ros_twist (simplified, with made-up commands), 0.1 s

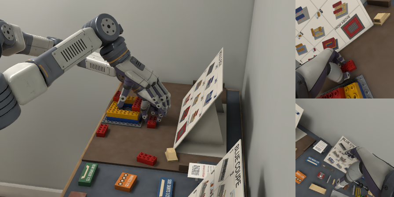R 621 -65 1223, 0 0 -100, 100 0 0, 96, tips 15 -12 123, 21 106 124, 4 106 125, -13 107 122, -28 104 102. L 574 439 889, 0 0 -100, -100 0 0, 14, tips 15 -27 124, 15 -67 125, 6 -43 71, -10 -40 63, -21 -39 57. Base. Camera 788 -1029 1742, -14 88 -45, 99 17 2

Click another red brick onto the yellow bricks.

right_twist: {linear: {x: 0.000, y: 0.000, z: 0.000}, angular: {x: 0.00, y: 0.00, z: 0.00}}
right_gripper: {position: 0.096}
right_thumb: {thumb_x: 0.000, thumb_y: 0.000, thumb_z: 0.000}
right_index: {index_x: 0.000, index_y: 0.000, index_z: 0.000}
right_middle: {middle_x: 0.000, middle_y: 0.000, middle_z: 0.000}
right_ring: {ring_x: 0.000, ring_y: 0.000, ring_z: 0.000}
right_little: {little_x: 0.000, little_y: 0.000, little_z: 0.000}
left_twist: {linear: {x: 0.000, y: 0.000, z: 0.019}, angular: {x: 0.00, y: 0.00, z: 0.00}}
left_gripper: {position: 0.000}
left_thumb: {thumb_x: -0.005, thumb_y: 0.023, thumb_z: 0.015}
left_index: {index_x: -0.009, index_y: -0.023, index_z: 0.015}
left_middle: {middle_x: 0.000, middle_y: 0.000, middle_z: 0.000}
left_ring: {ring_x: 0.000, ring_y: 0.000, ring_z: 0.000}
left_little: {little_x: -0.002, little_y: -0.001, little_z: -0.010}
cmd_vel: {linear: {x: 0.000, y: 0.000}, angular: {z: 0.00}}
